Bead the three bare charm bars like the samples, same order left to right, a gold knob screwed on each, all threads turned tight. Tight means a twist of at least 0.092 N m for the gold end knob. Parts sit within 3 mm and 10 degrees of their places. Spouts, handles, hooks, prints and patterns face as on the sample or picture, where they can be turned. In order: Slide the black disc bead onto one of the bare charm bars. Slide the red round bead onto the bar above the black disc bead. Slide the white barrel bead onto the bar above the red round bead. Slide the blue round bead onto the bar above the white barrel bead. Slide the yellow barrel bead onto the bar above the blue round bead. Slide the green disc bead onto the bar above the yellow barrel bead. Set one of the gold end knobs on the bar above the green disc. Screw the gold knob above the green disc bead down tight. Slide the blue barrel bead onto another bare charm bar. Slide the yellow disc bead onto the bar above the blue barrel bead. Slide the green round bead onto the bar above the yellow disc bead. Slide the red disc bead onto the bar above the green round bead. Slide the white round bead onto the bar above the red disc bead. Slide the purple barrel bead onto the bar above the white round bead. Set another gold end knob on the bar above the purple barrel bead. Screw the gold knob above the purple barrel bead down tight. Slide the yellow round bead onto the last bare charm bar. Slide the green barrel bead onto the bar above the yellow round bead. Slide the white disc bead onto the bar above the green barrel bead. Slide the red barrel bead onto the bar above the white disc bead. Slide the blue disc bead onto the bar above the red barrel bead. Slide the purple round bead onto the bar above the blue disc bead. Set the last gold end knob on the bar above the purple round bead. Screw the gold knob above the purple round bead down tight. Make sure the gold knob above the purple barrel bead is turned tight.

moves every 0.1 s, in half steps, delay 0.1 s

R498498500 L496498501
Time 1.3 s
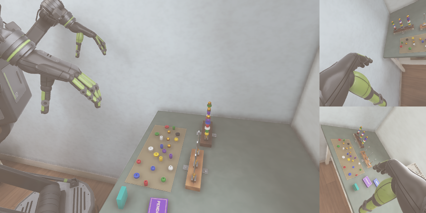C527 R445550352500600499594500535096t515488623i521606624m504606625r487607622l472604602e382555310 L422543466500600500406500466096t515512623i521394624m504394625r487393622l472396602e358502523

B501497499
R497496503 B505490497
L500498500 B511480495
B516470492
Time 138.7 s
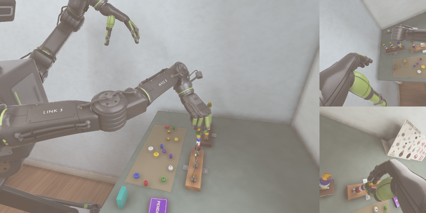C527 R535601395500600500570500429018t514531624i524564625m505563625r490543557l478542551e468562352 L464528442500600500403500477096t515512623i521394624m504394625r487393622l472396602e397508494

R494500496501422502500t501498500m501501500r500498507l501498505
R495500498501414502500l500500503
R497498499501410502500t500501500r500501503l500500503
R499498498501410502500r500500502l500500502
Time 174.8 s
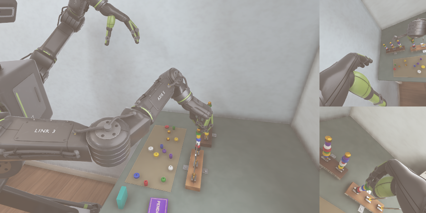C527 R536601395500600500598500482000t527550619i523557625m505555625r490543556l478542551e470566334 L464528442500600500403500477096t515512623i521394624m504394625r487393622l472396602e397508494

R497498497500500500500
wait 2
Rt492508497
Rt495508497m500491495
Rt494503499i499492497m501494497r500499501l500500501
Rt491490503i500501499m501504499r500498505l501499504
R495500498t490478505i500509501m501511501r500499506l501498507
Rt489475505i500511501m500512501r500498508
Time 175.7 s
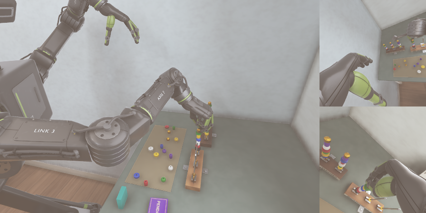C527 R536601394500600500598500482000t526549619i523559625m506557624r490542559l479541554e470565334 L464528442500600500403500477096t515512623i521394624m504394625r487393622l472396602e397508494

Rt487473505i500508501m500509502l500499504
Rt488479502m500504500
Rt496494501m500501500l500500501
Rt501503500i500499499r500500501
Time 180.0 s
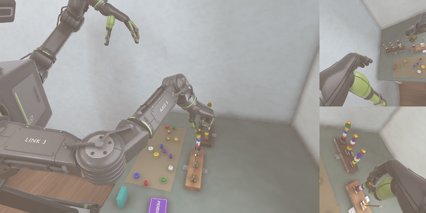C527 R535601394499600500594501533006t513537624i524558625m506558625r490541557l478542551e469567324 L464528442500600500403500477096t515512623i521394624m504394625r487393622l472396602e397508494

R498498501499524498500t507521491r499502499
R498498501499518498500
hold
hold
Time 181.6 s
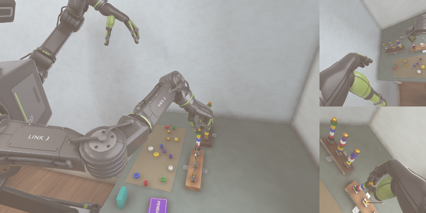C527 R535601394499600499599501516009t513535624i524560625m506558625r490543556l478542551e470567327 L464528442500600500403500477096t515512623i521394624m504394625r487393622l472396602e397508494

R497498499500456500500t500496500i500504500m501505500
R497498499500440500500t501494500i500506500m500507500r500499502l500499501
R497498499501432502500i500503500m500506500r500498506l501498505
R499498496500434500500t501497500m499503500r500499504l500499503e500496489
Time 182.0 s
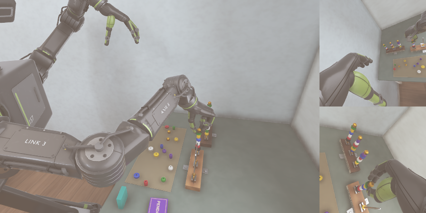C527 R534601394499600499584501554021t514529624i524565625m507565625r490542558l478541553e469568322 L464528442500600500403500477096t515512623i521394624m504394625r487393622l472396602e397508494

R499498498500458500500m499500500r501497504l501498505
R499496498r500498504l500500503
hold
Rr500500502l500500502
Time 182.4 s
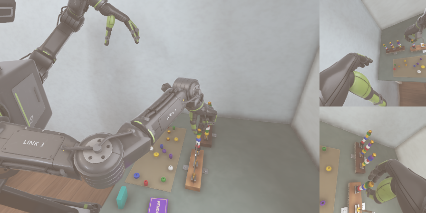C527 R535601394499600499573501569022t514529624i523565625m506565625r490539564l478540557e469567322 L464528442500600500403500477096t515512623i521394624m504394625r487393622l472396602e397508494

Rt501503500i500497500m500496500r500501502l501499502
R497500497502500499500r500501502l501499502
Rt501503500i500497500m500495500
Rt500503500i500497500m500495500
Ri500497500m500498500
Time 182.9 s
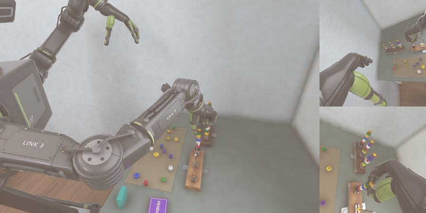C527 R534602394499600500573500569015t515532624i523562625m506561625r490540566l479539560e469568321 L464528442500600500403500477096t515512623i521394624m504394625r487393622l472396602e397508494

Rt500502501i500497501m500501500
Rt500503501i500496501
Rt500504500i500495500
Rt500506500i500499499
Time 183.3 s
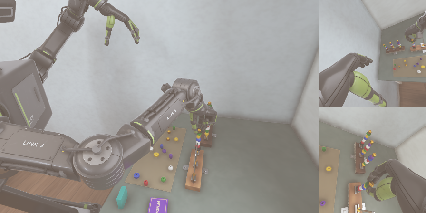C527 R534601394499600500573500569011t515534625i524559626m506562626r490540566l479539560e469568321 L464528442500600500403500477096t515512623i521394624m504394625r487393622l472396602e397508494

Rt500505498i499496498m500497499
Rt501512495i498492497m500493497r500500498l500500498
Rt502517493i498489496m500491496r500500497
R499496498499504498500i498490497l501500497
R499496498501524497500r500500497
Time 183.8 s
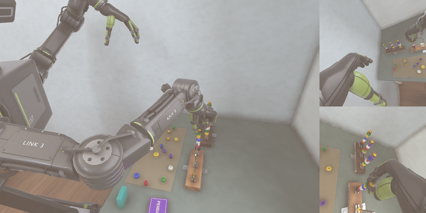C527 R535602394500600500574500568008t515536624i524556625m507561625r490540563l479539557e469568321 L464528442500600500403500477096t515512623i521394624m504394625r487393622l472396602e397508494

R499496498502544499500r500500497l501501497
R499496498500554500500t502519493i498490496m499492497
R499496498500552500500t504521492i498489496m499491497r500500497l500500498
R500496496500532500500t506524490m499489495l500500498
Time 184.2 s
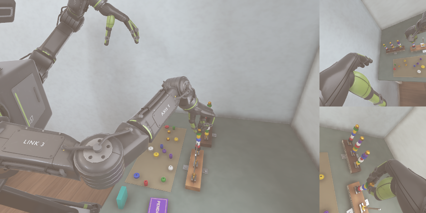C527 R534602394500600501592500538006t512537624i524555625m506561625r490540560l479540555e469568322 L463528442500600500403500477096t515512623i521394624m504394625r487393622l472396602e397508494

Ri497490496r500501497l500500498
R500496496l500501498
Rl500501498
R500496496498504501500t508523491r500501499
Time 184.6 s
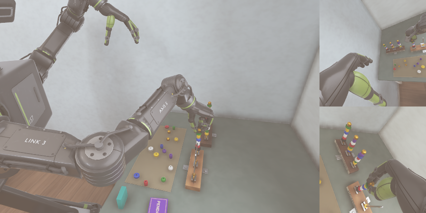C527 R534602394500600501594500534006t512537624i524555625m506560625r490541557l478541552e469568323 L464528442500600500403500477096t515512623i521394624m504394625r487393622l472396602e397508494

R500496496498518501500
R502496493500528500500
R502496493499522498500r499501499l500501499
hold
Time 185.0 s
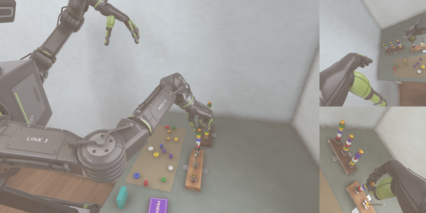C527 R534602395500600501598500520005t516538624i523555625m506561625r490542557l478541551e469568325 L464528442500600500403500477096t515512623i521394624m504394625r487393622l472396602e397508494

hold
R501496491500514500500
R501496491500526500500
R501496491500520500500
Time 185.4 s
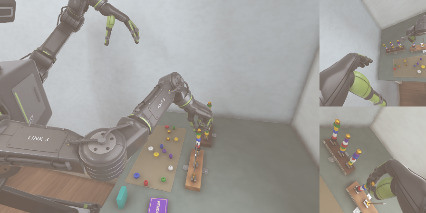C527 R534602395500600501599500510004t518539624i523554625m506561625r490542556l478542551e470567327 L464528442500600500403500477096t515512623i521394624m504394625r487393622l472396602e397508494

Rt501521491m499487494r500501500
hold
Rt498519492m500486494
R499498496500500500500
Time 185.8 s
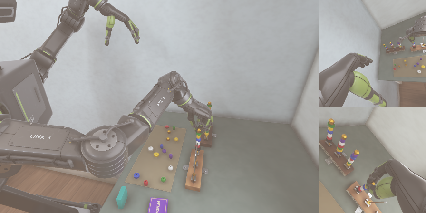C527 R534602395500600501600500507002t520540623i523553625m506561625r490543556l478542550e470567328 L464528442500600500403500477096t515512623i521394624m504394625r487393622l472396602e397508493

hold
hold
Rt496519492m499485493
R497498499500500500500
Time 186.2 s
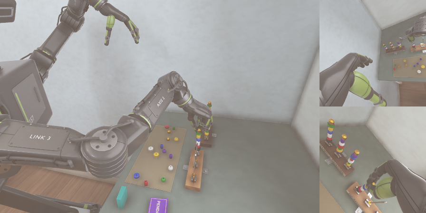C527 R534602395500600501600500507002t519540623i523553624m507561625r490543556l478542550e470567328 L464528442500600500403500477096t515512623i521394624m504394625r487393622l472396602e397508493

hold
Rt496519492i499494498
R499498496
R497498499500500500500t496519492i500496499
Ri500497499
Rt496518492i500498499
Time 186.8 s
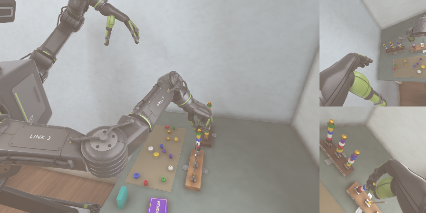C527 R534602395501600501600499507000t518540623i523549624m507562625r490543556l478542550e470568328 L464528442500600500403500477096t515512623i521394624m504394625r487393622l472396602e397508494

Rt495518491i500500499
Rt495517491i500501499
Rt496509495i500501500m499491496
Rt499499500i500501501m500499500
Rt500497500i501503501m500502500
Rt500495501i501505501m500504500
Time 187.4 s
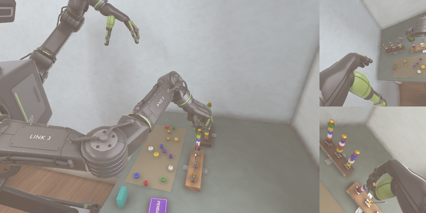C527 R534602396501600501600499507003t518538623i523551624m507562626r490543556l478542550e470568328 L464528442500600500403500477096t515512623i521394624m504394625r487393622l472396602e397508494

Rt499489501i501513501m500509500r500499502l500499501
Rt498489501i500513501m500509500r500497503l500499503
Ri500510501m500503500r500498506l501498506
Rt498497500i500505500m500497499r500499505l501499504
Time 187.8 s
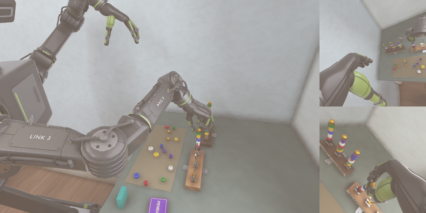C527 R534602396500600501600499507025t517528624i524564625m507572626r490541559l478541553e470568328 L464528442500600500403500477096t515512623i521394624m504394625r487393622l472396602e397508494

Rm500496500
Ri499501500r500500502l500500502
Rr500500502
Rr500500502
Rr500500502l500500502
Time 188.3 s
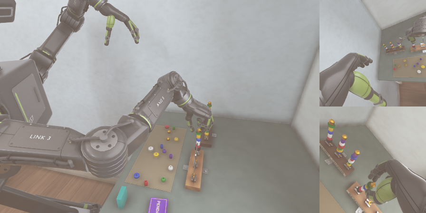C527 R534602395500600501600499507027t515526624i523567625m507568626r490540564l478540557e470568328 L464528442500600500403500477096t515512623i521394624m504394625r487393622l472396602e397508494

R499496496500496500500t500501500m499498499l501499502
R500496489498490501500t501509498i500496499m499495498r500500499l501499500
R501496487498472501500t500502500i500499500m500498500r500500501l501500501
R499498492498444501500t501510498i500495499m500495499r500500499l500500499
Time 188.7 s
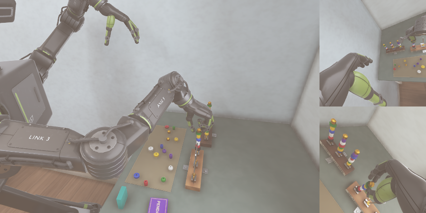C527 R535601394500600500598500517019t516531623i523565625m506564624r490540565l479539559e469568326 L464528442500600500403500477096t515512623i521394624m504394625r487393622l472396602e397508494

R499500496500426500500t499499500i500501500m500500501r500500501l500500501
R497498499500420500500t500507498i500496499m500496499r500500499l500500499
R499496498500434500500t499494502i500502501m500503501r500500501l500500501
R499496498502466499500
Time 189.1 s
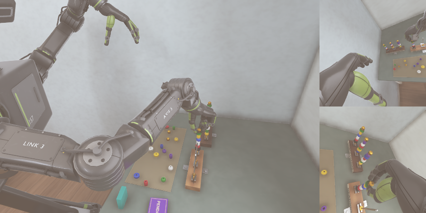C527 R535601394500600500576500565014t515534623i524563624m506562624r490540565l479539559e469569321 L464528442500600500403500477096t515512623i521394624m504394625r487393622l472396602e397508494

Ri500502501m500503501
hold
hold
R497498499498500501500t500506500i500495500m500495500
hold
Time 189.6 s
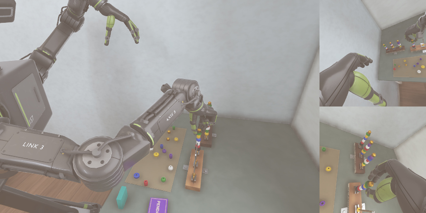C527 R535601394500600501573500569022t515528625i523565625m506565625r490540566l478539560e469569321 L464528442500600500403500477096t515512623i521394624m504394625r487393622l472396602e397508494

R498498501t500506500i500494500m500495500
Rt500505500i500494500m500495500
Rt500505500i500494500m500499500
Rt501505498i500497499m500497498
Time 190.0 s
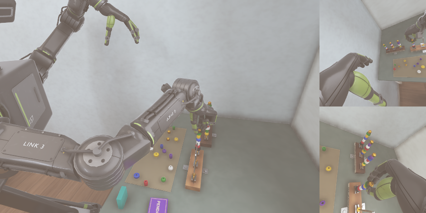C527 R535601394500600500573500569010t515534625i524559626m506560626r490540566l478539560e469569321 L464528442500600500403500477096t515512623i521394624m504394625r487393622l472396602e397508494

Rt501514494i498494497m500493496r500500498l501500498
Rt502517493i498493496m500491496r500500497
Rl501501497
Ri499492497r500500497
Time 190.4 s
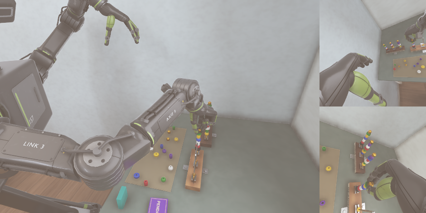C527 R535602394500600500573500569008t515536624i524558625m507560625r490540564l479539557e469569321 L464528442500600500403500477096t515512623i521394624m504394625r487393622l472396602e397508494

Rr500500497l501500498
R497498499500504500500r500500497l500500498
R497498499500522500500
R497496499500544500500r500501497l500500498
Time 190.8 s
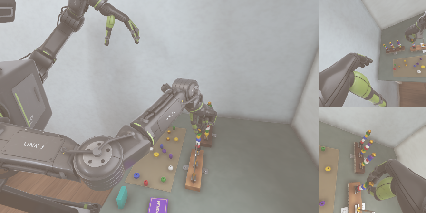C527 R535602394500600500577500563007t515536624i524557625m507560625r490540560l479540555e469569321 L464528442500600500403500477096t515512623i521394624m504394625r487393622l472396602e397508494

R497496499500554500500e504488509
R497496499500552500500i498493498r500501497l500501498
R499496498500532500500
Rt506517495m499490496r500501498l500501498
